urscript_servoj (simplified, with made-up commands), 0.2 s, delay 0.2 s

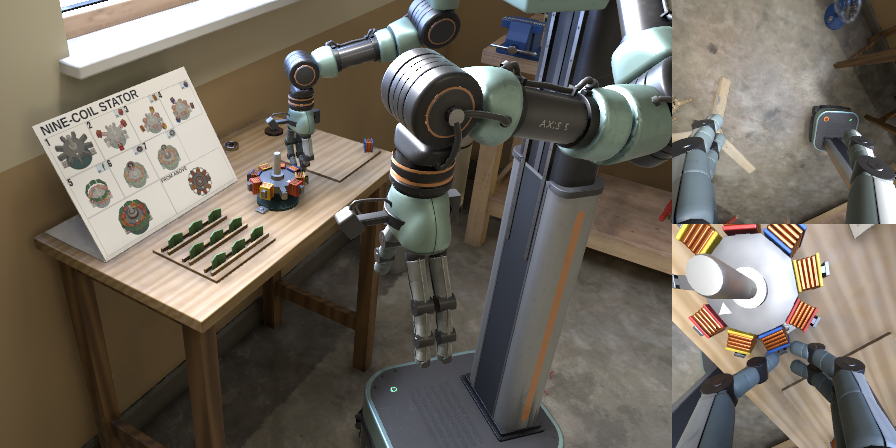R joints -9 16 86 16 -77 79, 354 -340 72, 0 0 -100, 17 -99 0, 11, tips 0 -14 145, 12 15 147, -12 14 146. L joints 18 55 85 53 -105 86, 464 547 376, 0 0 -100, 0 -100 0, 126, tips 0 75 145, 12 -74 147, -12 -74 147. Torso joints 945. Base. Camera 711 1053 835, -26 -80 -54, -96 29 4
right: servoj([-0.1545, 0.2772, 1.4987, 0.2792, -1.3480, 1.3820])
right: rq_move(232)
right: set_thumb([0.000, -0.014, 0.145])
right: set_index([0.012, 0.015, 0.147])
right: set_middle([-0.012, 0.014, 0.146])
left: servoj([0.3150, 0.9518, 1.4798, 0.9311, -1.8330, 1.4943])
left: rq_move(0)
left: set_thumb([0.000, 0.075, 0.145])
left: set_index([0.012, -0.074, 0.147])
left: set_middle([-0.012, -0.074, 0.147])
set_torso([0.945])
set_base([0.000, 0.000, 0.0000])

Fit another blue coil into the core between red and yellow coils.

right: servoj([-0.1722, 0.2907, 1.5105, 0.2944, -1.3392, 1.3852])
right: rq_move(201)
right: set_thumb([0.000, -0.029, 0.146])
right: set_index([0.012, 0.022, 0.146])
right: set_middle([-0.012, 0.023, 0.146])
set_base([0.000, 0.000, -0.0002])
